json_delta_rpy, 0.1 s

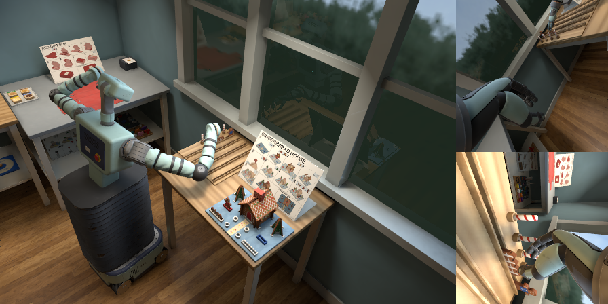R 629 -240 77, 64 -8 -77, 13 99 0, 26, tips 13 20 105, 18 59 106, 4 58 105. L 337 330 220, 0 0 -100, -88 48 0, 22, tips 12 -22 105, 18 -57 105, 4 -57 105. Base. Camera -578 -1328 1297, 60 49 -64, 66 -75 5

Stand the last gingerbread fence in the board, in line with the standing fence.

{"right": {"grip": 0.28, "thumb": {"thumb_x": 0.0, "thumb_y": -0.4, "thumb_z": -1.0}, "index": {"index_x": 0.0, "index_y": -1.1, "index_z": -1.0}, "middle": {"middle_x": 0.0, "middle_y": 0.9, "middle_z": -1.0}}}
